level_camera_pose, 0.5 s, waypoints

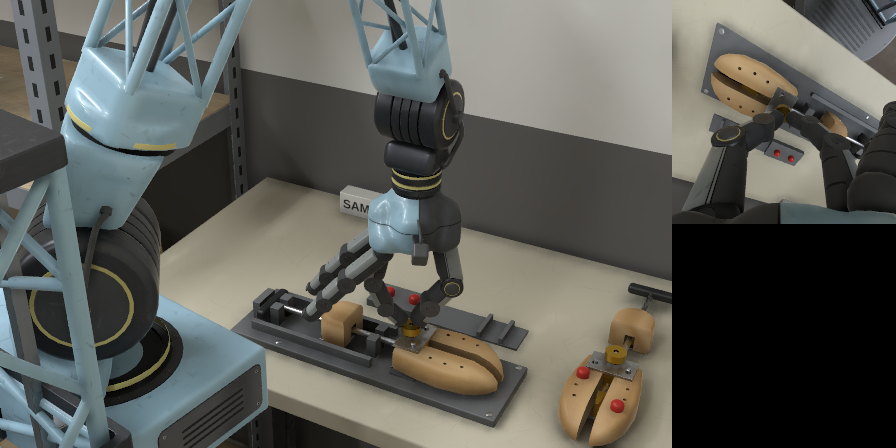R 90 705 1014, -1 100 -1, -100 -1 6, 2, tips 0 -13 176, 30 125 157, 0 13 179, -30 125 157. Camera 795, 0 49 87, 100 1 0
R523676503499600499400499506002t500500500i500500500m500500500r500500500

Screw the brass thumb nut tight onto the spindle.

R523677504500600499441500580000t500516492i500486511m500472486r500487510
